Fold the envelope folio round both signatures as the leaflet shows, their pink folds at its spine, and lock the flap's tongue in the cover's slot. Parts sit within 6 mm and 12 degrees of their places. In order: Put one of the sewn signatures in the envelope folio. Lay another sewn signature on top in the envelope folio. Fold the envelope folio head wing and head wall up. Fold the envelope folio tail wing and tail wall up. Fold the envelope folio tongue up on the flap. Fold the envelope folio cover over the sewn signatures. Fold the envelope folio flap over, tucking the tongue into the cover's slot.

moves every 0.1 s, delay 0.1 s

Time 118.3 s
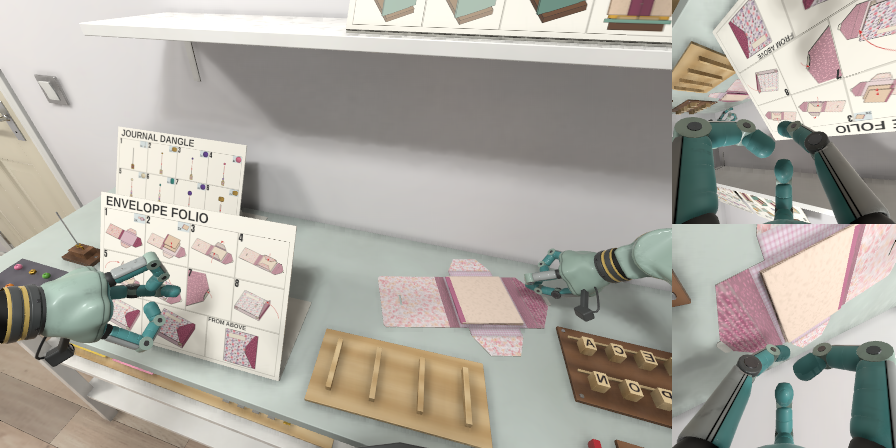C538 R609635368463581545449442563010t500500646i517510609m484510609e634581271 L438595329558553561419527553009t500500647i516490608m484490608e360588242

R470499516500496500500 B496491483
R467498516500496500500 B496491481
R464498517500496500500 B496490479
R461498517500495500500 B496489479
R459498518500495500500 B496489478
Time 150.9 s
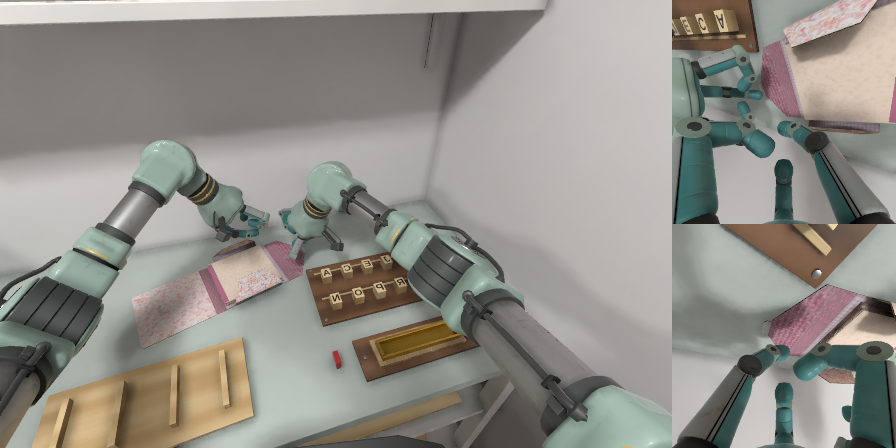C538 R476631397462588527411473463010t500499647i517510609m484510609e541581324 L454615390541587529441549436009t500500647i516490608m484490608e412584307

B508461528
B509458530
B507464525
B504479515
hold
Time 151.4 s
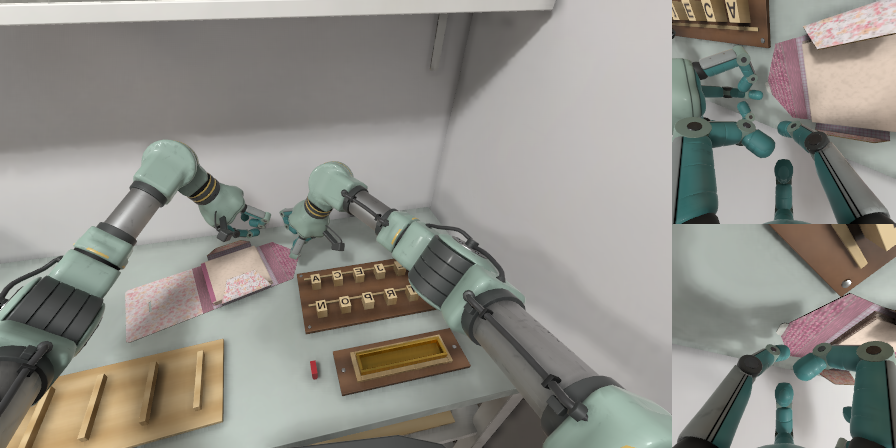C539 R475631397461588527411472463010t500499647i517510609m484510609e537581323 L453615389540587529440548436009t500500647i516490608m484490608e408584306

hold
hold
hold
hold
R506499499
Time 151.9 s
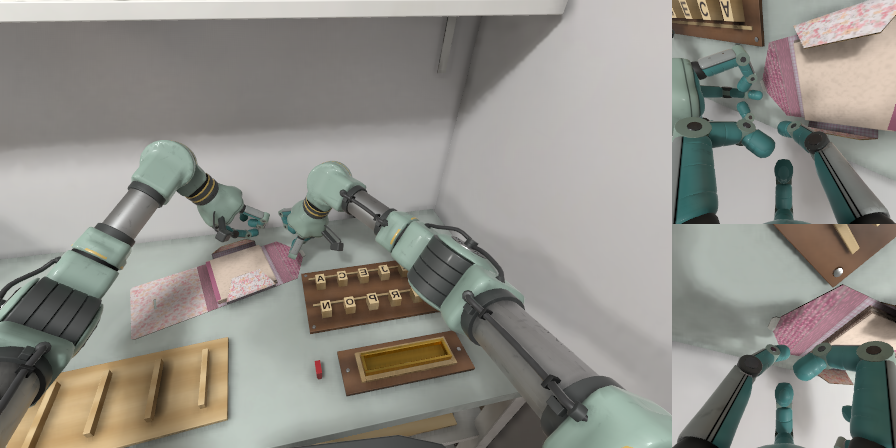C538 R476631397462588527411473463010t500499647i517510609m484510609e541581324 L454615390541587529441549436009t500500647i516490608m484490608e412584307

hold
hold
hold
hold
hold
